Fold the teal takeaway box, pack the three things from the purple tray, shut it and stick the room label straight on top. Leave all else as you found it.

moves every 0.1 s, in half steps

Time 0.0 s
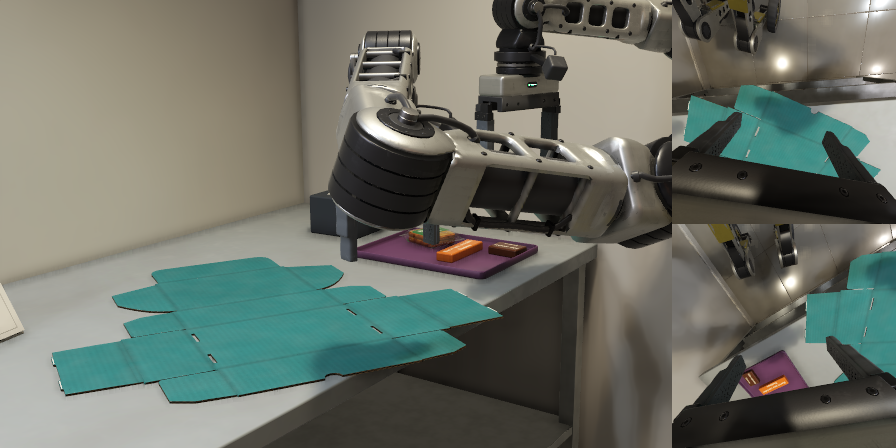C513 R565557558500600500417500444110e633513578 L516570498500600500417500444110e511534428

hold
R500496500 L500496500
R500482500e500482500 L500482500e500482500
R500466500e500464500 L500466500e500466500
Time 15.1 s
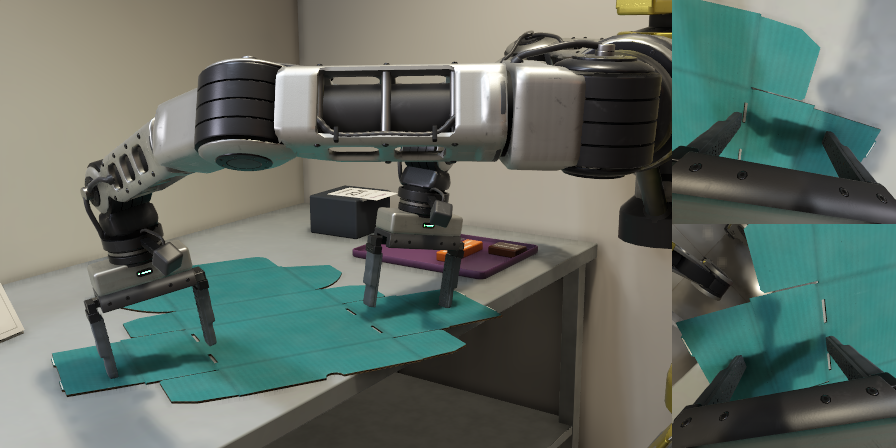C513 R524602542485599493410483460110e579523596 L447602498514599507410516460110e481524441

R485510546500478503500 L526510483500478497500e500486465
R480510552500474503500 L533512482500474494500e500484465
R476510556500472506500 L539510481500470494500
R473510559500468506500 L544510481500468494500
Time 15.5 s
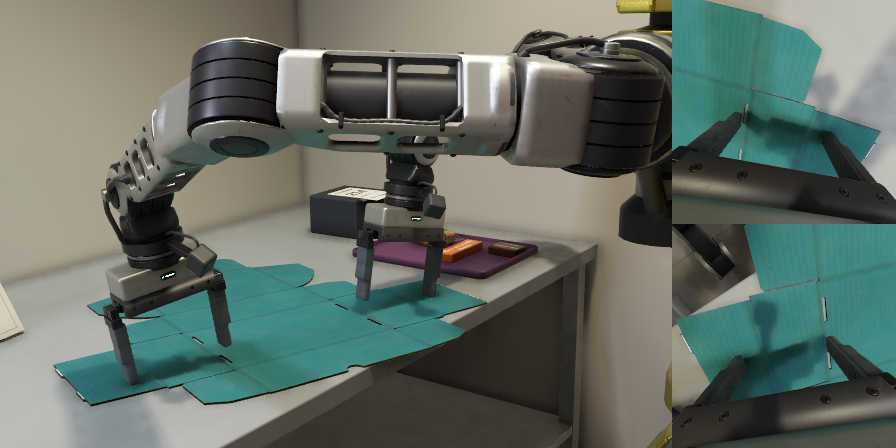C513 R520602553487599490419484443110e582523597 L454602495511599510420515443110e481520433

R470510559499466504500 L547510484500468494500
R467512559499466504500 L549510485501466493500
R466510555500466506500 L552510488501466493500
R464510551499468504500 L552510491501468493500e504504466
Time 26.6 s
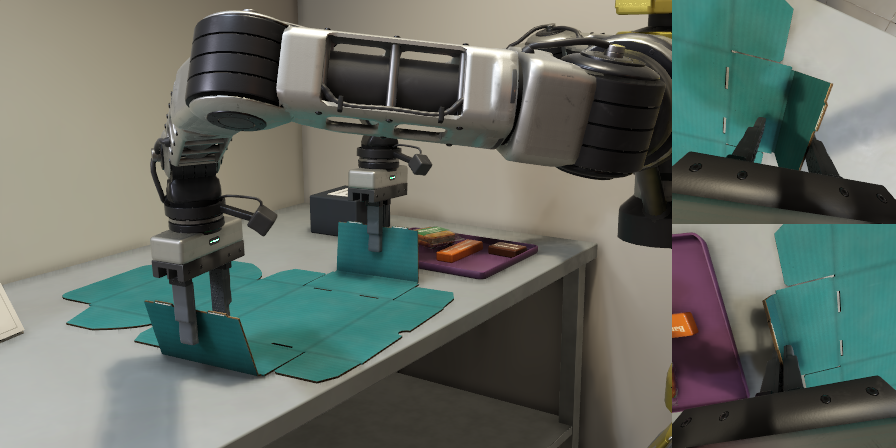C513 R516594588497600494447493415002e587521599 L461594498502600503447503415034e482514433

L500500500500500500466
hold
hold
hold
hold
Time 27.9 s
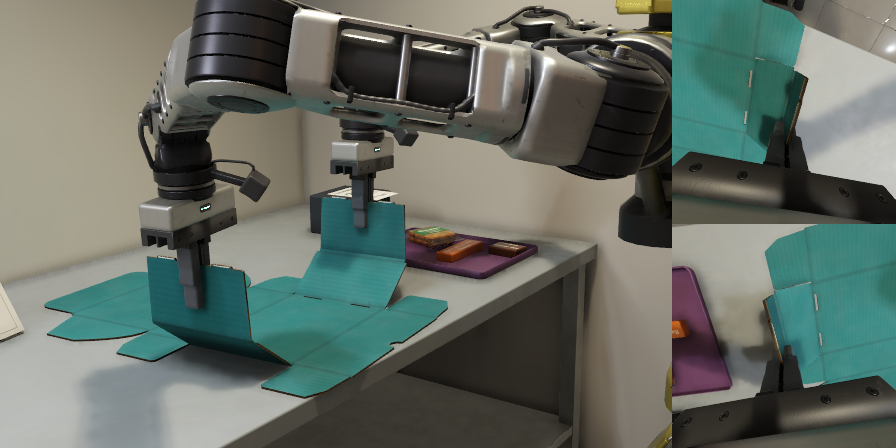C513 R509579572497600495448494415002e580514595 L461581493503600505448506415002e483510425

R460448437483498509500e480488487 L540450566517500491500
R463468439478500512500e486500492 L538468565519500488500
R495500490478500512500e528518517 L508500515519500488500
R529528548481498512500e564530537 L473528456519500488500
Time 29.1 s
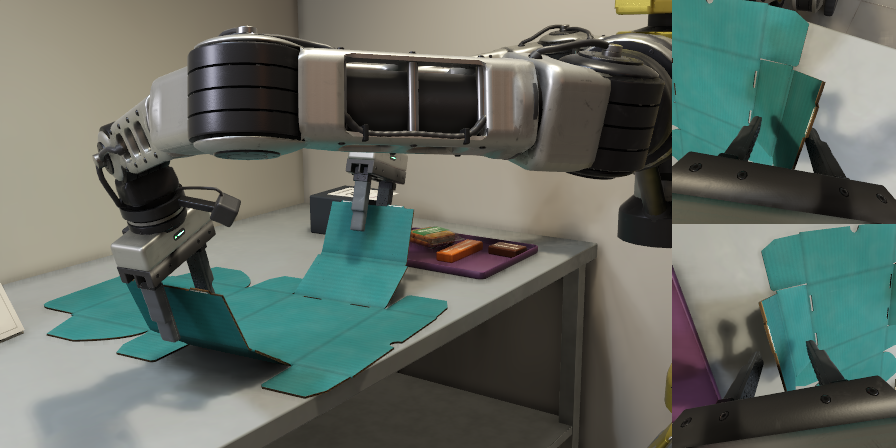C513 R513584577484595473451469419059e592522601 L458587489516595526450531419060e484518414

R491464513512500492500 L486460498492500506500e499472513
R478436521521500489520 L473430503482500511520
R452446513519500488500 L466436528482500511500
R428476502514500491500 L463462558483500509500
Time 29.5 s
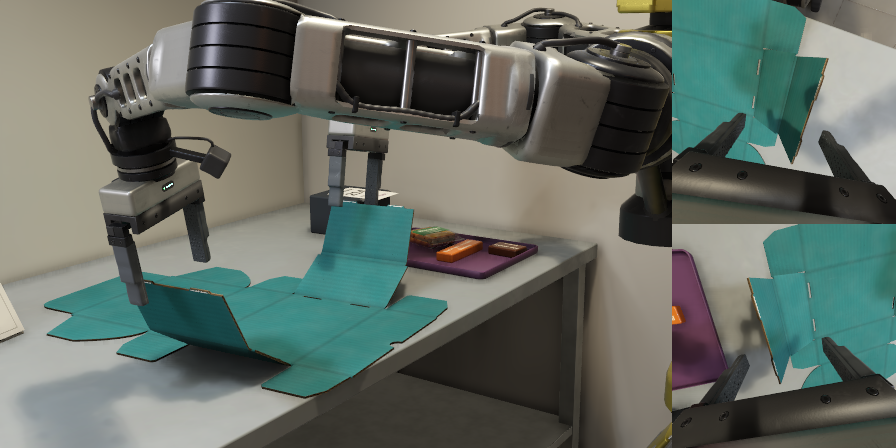C513 R505574580491599485449483416099e584515597 L452575493509598515449518416100e484511421

R410500491508500494500 L464490581489500506500
R407512488507500495500 L467508589493500505500
R414530487508500497500 L471528585493500505500
R429548489508500497500 L476546573493500505500
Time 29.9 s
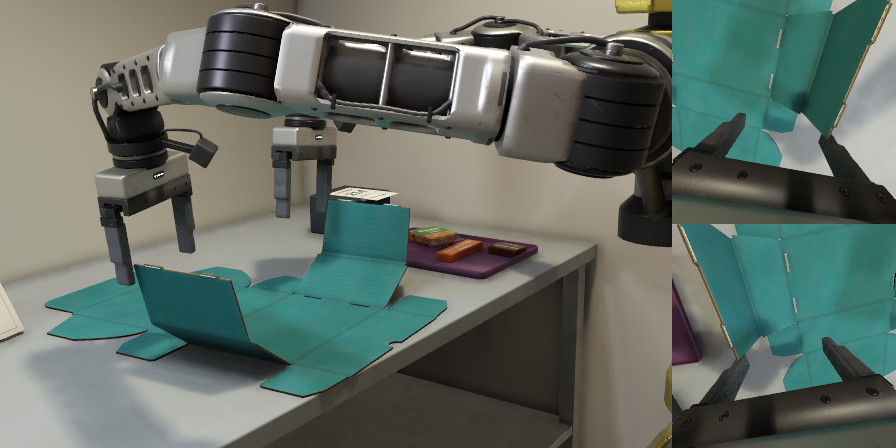C513 R486578578495599491448490415099e563518584 L445578511506599508448510415100e483513445

R456572495507500498500e447536446 L485570546495500506500e507538575
R483590501507500498500e472544469 L492590517495500506500e506540544
R497598503507500498500e486546482 L497600500493500505500
R500596503506500497500 L499596499494500503500
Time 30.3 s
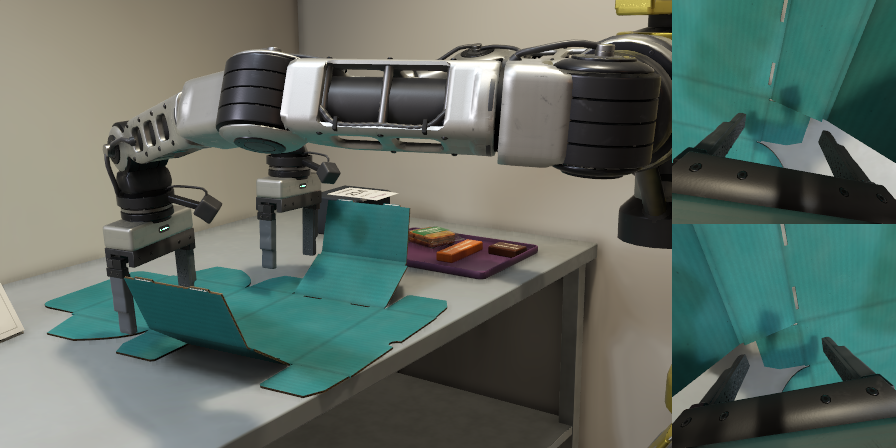C513 R482597578498600496448495415099e555527575 L444597515503600503448504415100e485523458

R500570500 L500572500497500503500
R500542497 L501542501
R499516499501500501500 L501516501
hold
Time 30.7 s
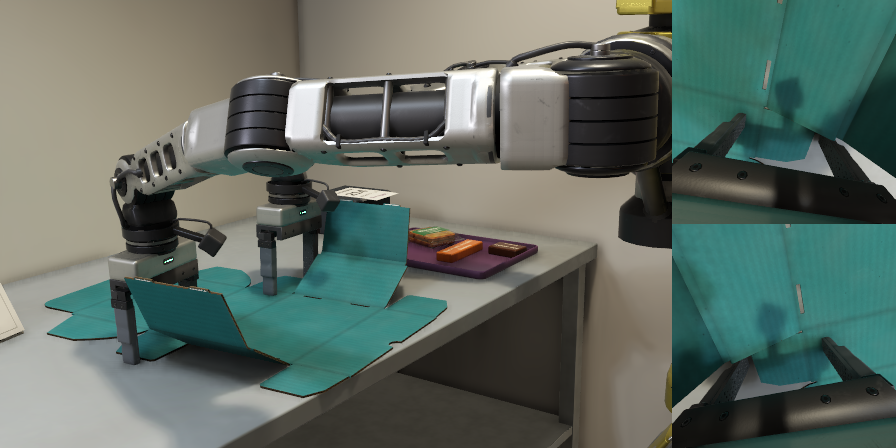C513 R482604578498600497448496415100e553533572 L444604515502600503448503415100e486529460

hold
R495506493 L505506507
R491506486 L509506514501502499500
R488506481 L511506518501502499500
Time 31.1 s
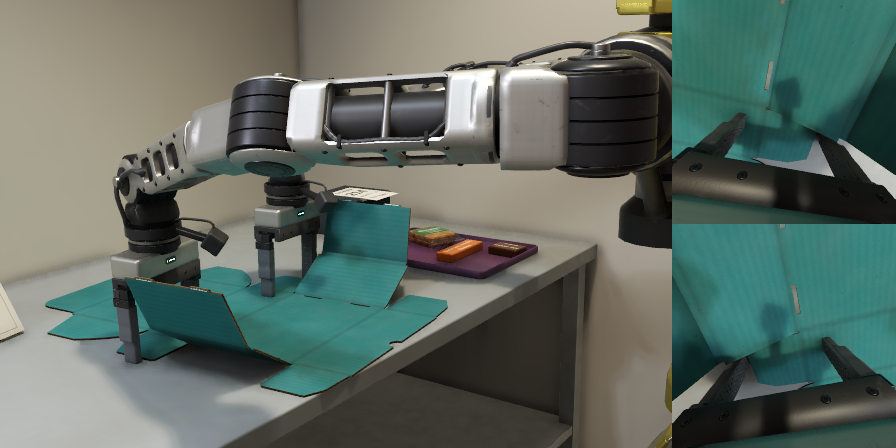C513 R481604577499600498448498415100e552533571 L444605516501600502448503415101e486529461

R491506481 L511506518
R494506486 L509506514
R494504486
R494498486 L507498510
R494490486 L507492510
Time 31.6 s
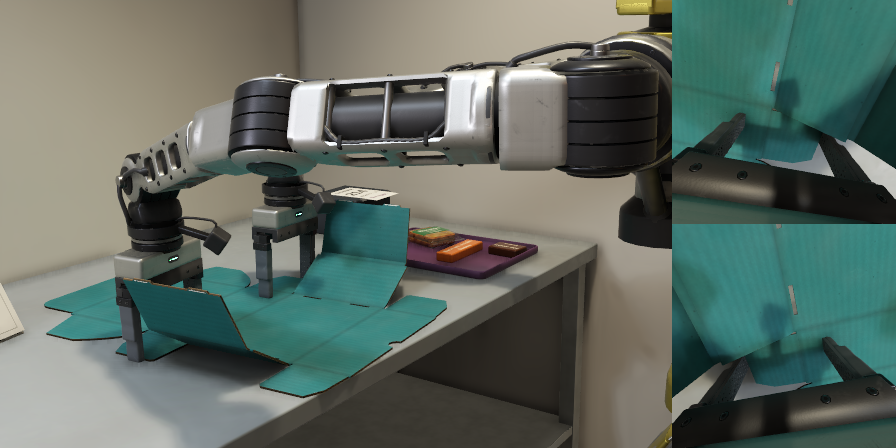C513 R481604576499600498447498415101e551533570 L445605517501600502448502415101e486529462

R494482486 L509482511
R494474486 L510474512
R492470482 L509470517
R489468479 L512468519
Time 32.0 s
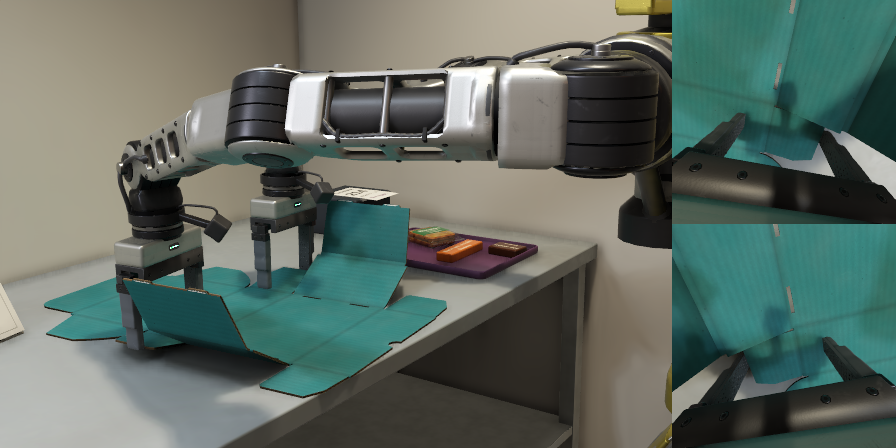C513 R480600575499600499447498415101e552531571 L445600518501600501448502415102e486526461

R488466475496500502500 L515466522
R485466472 L518466525
R485468470 L520470529
R483474468 L520474529
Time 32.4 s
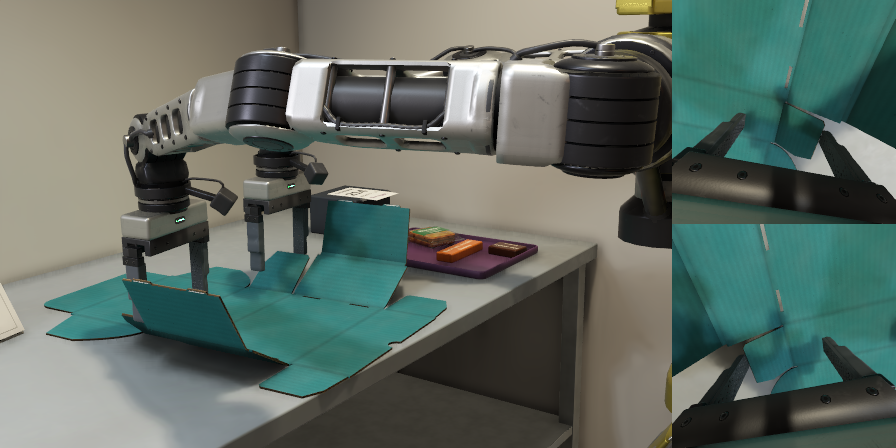C513 R478592572499600499447498415101e550527569 L447592521501600501448501415101e486522462

R482478467 L521478530e506484517
R483486468494498503485 L520486529506500497484
R486506474483498509500 L517506523515500489500
R488526475472498515484 L515526522526502480480
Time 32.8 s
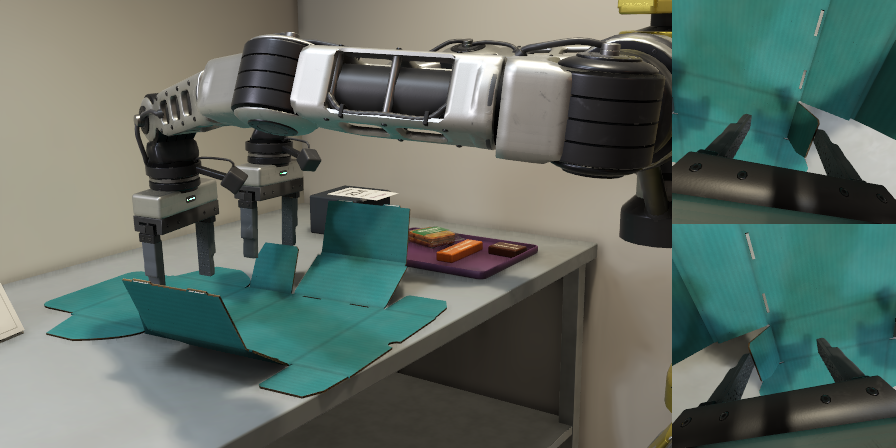C513 R476587568497600497448496415086e549525567 L450587526501600504448504415086e487520464

R488534478465500517500e527524538 L514536521532502477500
R488526478464500519484e526524537 L506510517532500480485
R489496482467500521500e526514534 L512494516530500482500
R489498482472500518485e521520525 L512498519528500485485
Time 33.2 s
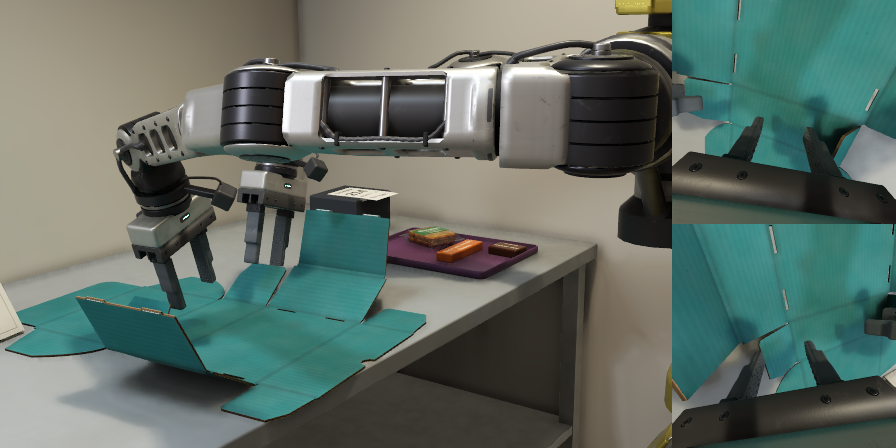C513 R473591563483595472451467419055e554530574 L453591530517595527450532420055e485526458

R486514482482500511500e509522505 L509512519518500489500
R486524479490500505490 L512522519508500494490
R489528482 L512530516503500497500
R492530488499500501500 L509532514
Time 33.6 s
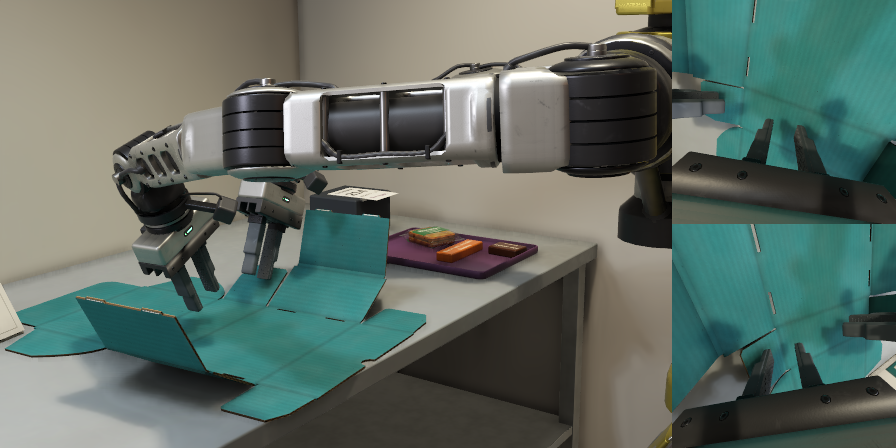C513 R470595559478591464452458423030e553534573 L455596534522591535452542423030e485531458

R495528490 L506528511
R495522490 L503522508
R497514494 L503514503
R500502500501500499505 L500500500499500501505
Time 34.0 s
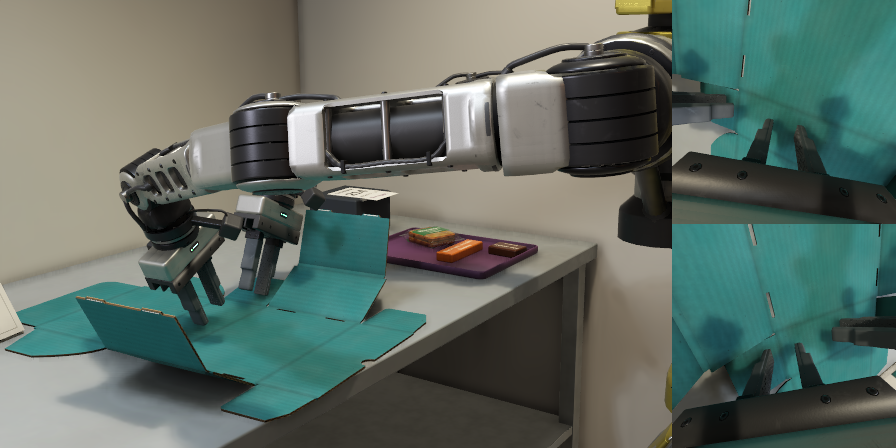C513 R469600557478590464453457423030e552537570 L456601536523591535452542423030e486534460

R503476506507500495500 L497474494493500505500
R506450511515500492511 L494450489488500508510
R511436518521500489500 L489436482481500512500e497442503
R515434525525500485515 L485434475475500515515
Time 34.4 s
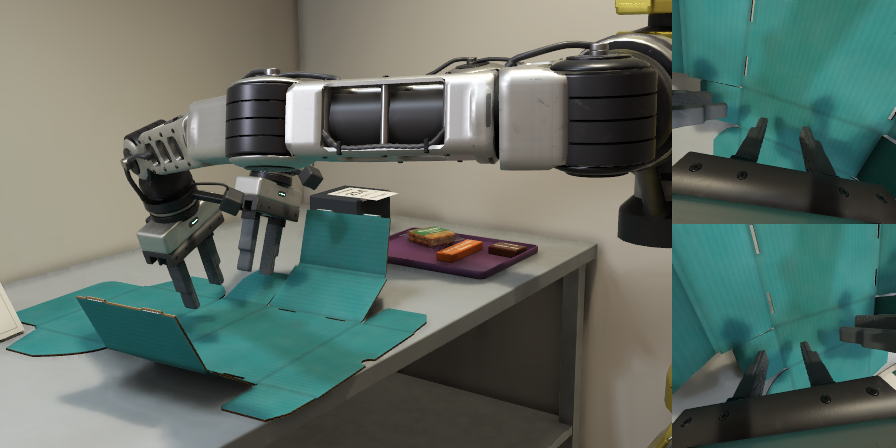C513 R471591559483595473451468419044e552530571 L455591534517595527450532420045e486526460

R520436532526500483500 L480436468472500518500
R526446534526500483540 L481446461474500517540
R542468514516500488500 L507468457483500509500
R557488488507500495500e539468555 L536490455492500503500
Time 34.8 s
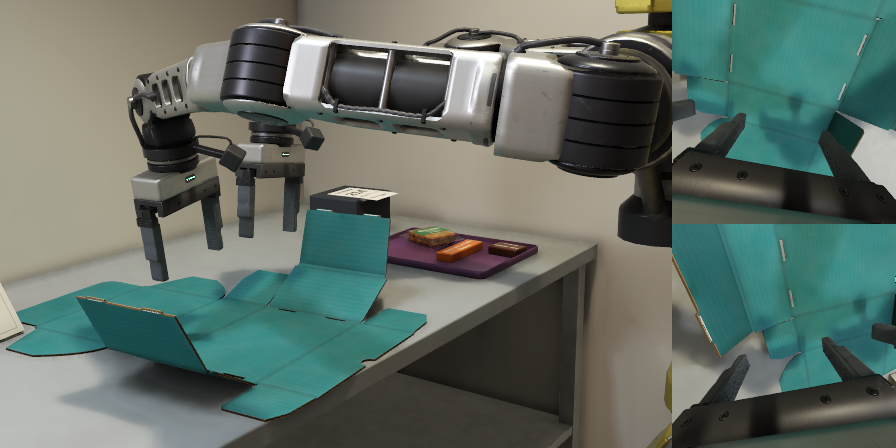C513 R477580565494599489448488415099e553521572 L453580526506599510448512416100e485516458

R568498476e554470563 L553498451e487464428
R581500468501500499500e553474557 L564500445499500501500
R589500462503500497500 L571500437497500500500
R592498459 L574500435497500500500
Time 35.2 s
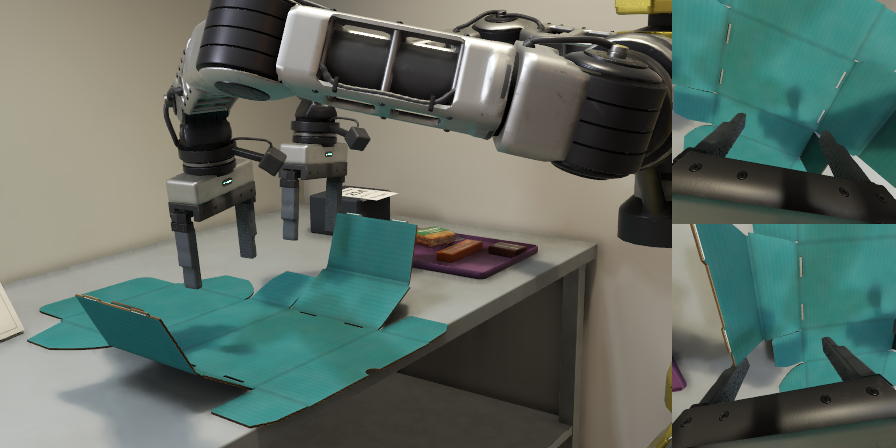C513 R494580558494600492448490415099e565515585 L466580514505600508448510415100e483508442

R592498462500500497500 L574500435497500500500
R592500465501500496500e548482530 L572500436497500500500
R593504466503498497500e545482525 L569504433496502502500
R594512475503498497500e546490526 L563512428e511490437
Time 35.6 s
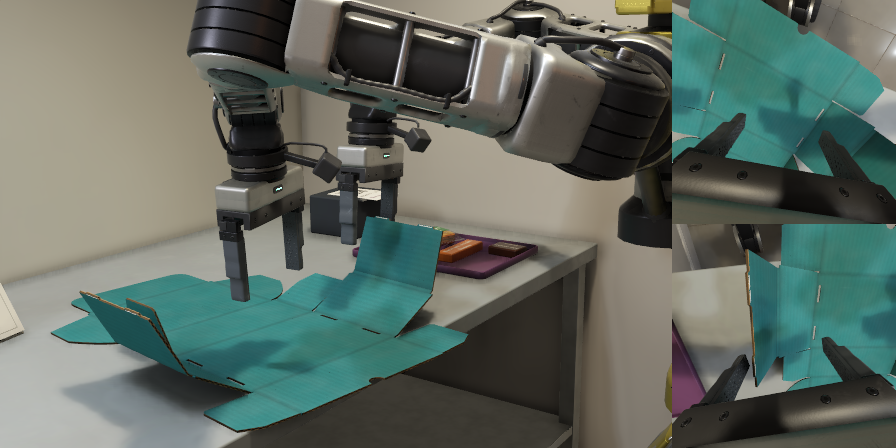C513 R514580551495600494448492415099e576511593 L482580499503600507447507415100e484505427

R588526483503500497500 L552526428496500499500e509500446
R569550490503500497500 L536552443494500500500e501518466
R547576497 L521576462e495528487
R523590499501500496500 L509590481497500500500e489546503
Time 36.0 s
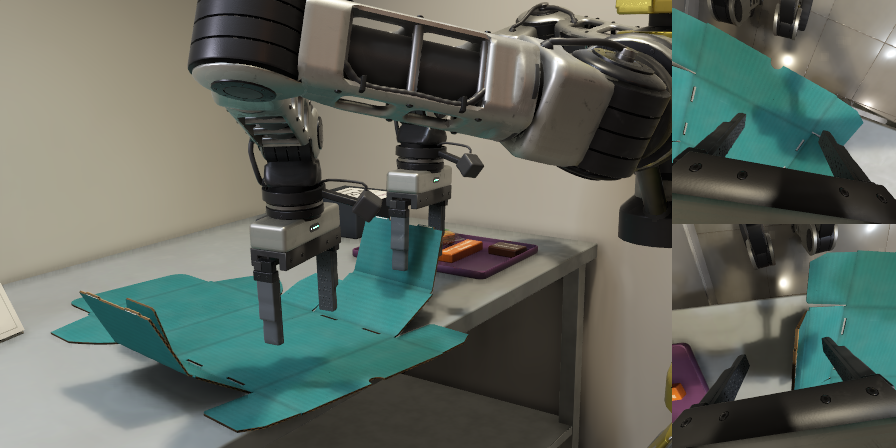C513 R530590548497600496447495415099e583514597 L490591487502600504447505415100e485508418

R506586500503500497500 L503586494497500500500e486556515
R497562497 L500562503
R498536496 L502534504
R500516500
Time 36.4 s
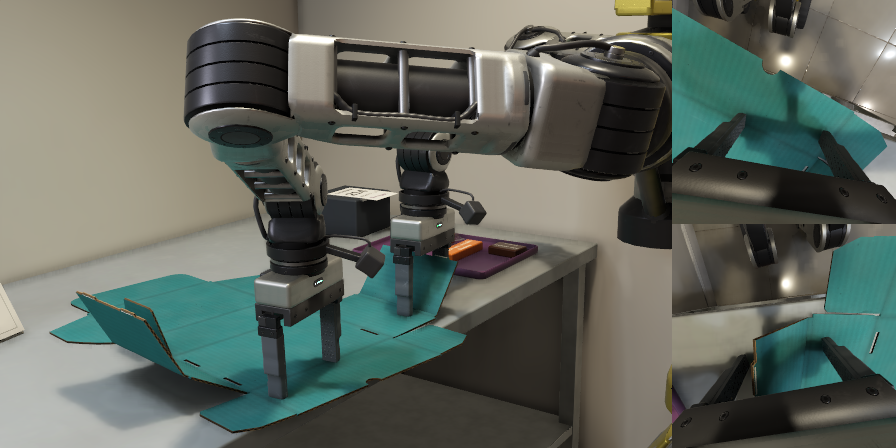C513 R530604548498600497447496415099e579521596 L490604486502600502447503415100e483516421

L501510501
L501510501501500499500
hold
L501508501
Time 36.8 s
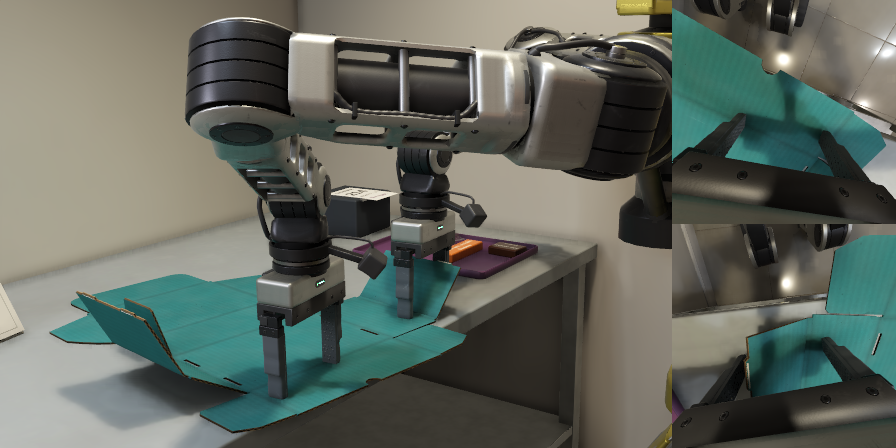C513 R530604548498600497447497415099e579521596 L490604486500600501448501415100e483516422

R500502500501500499500 L501506501504500496500
R499500499508500494500 L501504501511500491500
R499498499514498491500 L500502500518500489500
R499498499517498491500 L499500499521500486500
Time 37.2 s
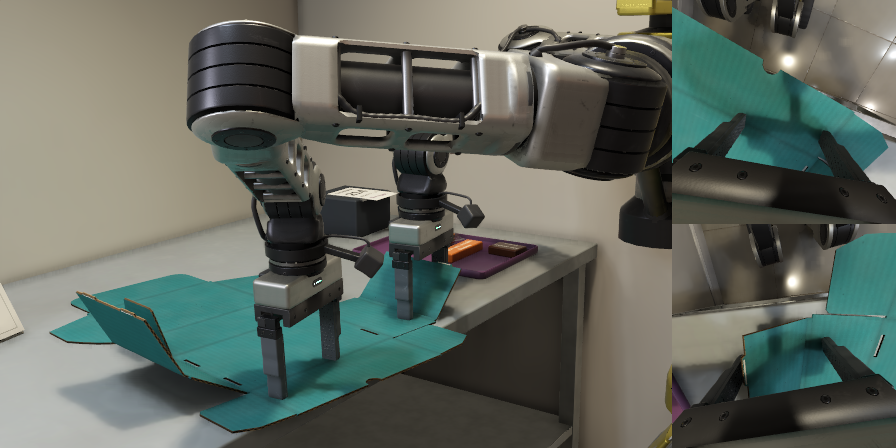C513 R530604548502600503448503415099e575520594 L490603486504600506448507415100e483516418

R500500503515500489500 L500502503518500489500
R498504517510500493500 L505506513512500492500
R494506536 L514508523
R491508554 L523508537
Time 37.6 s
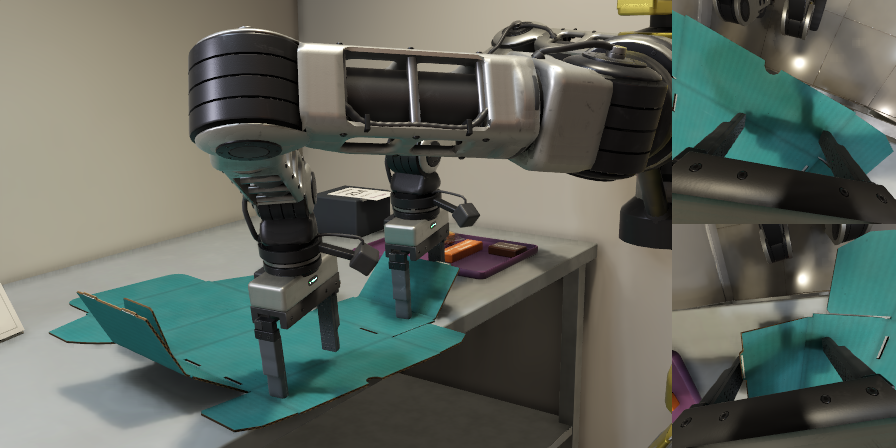C513 R530603549505599509449510415100e574519592 L491602487507599513449515416101e484517416

R490510564 L529510543
R490508567e514496508 L532510545
R489508571 L533510550
R488508573 L532510551
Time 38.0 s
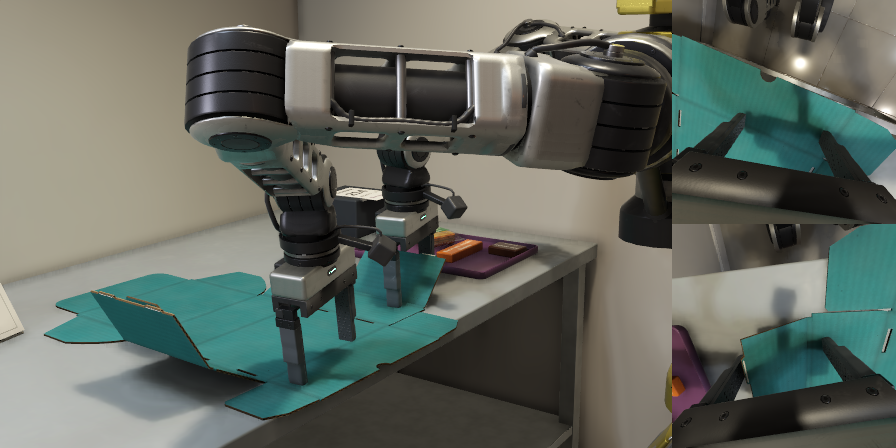C513 R527603563505600508449509414100e579519595 L496602496507599512448514416101e482517425

R489508568 L532510551e495506544
R487508564 L530510550e498504547
R488508560 L529510545
R490508553 L526510540
